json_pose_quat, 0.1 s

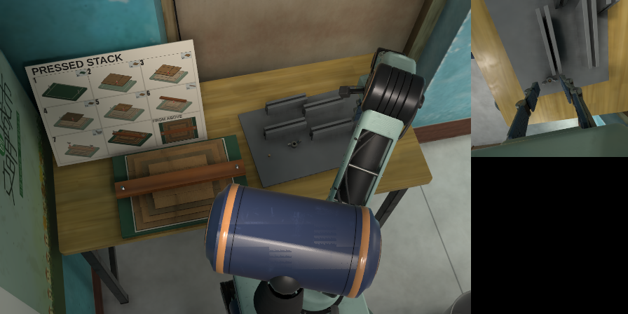R 452 -279 805, 0 0 -100, 100 8 0, 52. Camera -247 237 2163, 44 -10 -89, -21 -98 0
{"arm": {"position": [0.452, -0.279, 0.805], "rotation": [0.001, -0.677, -0.736, 0.001], "gripper": 0.052}}

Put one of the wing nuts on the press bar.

{"arm": {"position": [0.452, -0.278, 0.793], "rotation": [0.000, -0.677, -0.736, 0.001]}}
